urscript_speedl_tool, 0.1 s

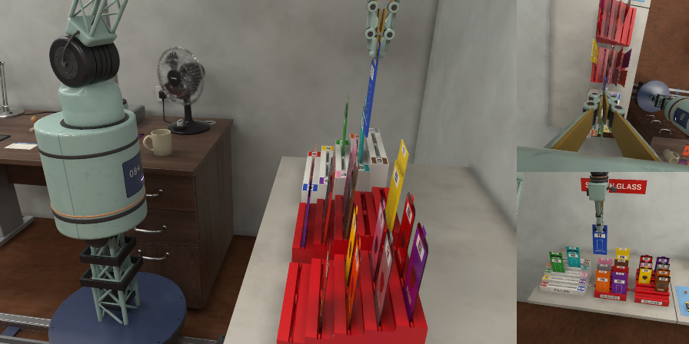R 241 115 889, -2 100 0, -99 -2 17, 1. Base. Camera 535, 0 40 91, 100 0 0

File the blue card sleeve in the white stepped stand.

speedl(in_tool([-0.187, 0.134, 0.007, 0.09, 0.01, 0.00]), a=5)
rq_move(255)
set_base([0.000, 0.000, 0.00])
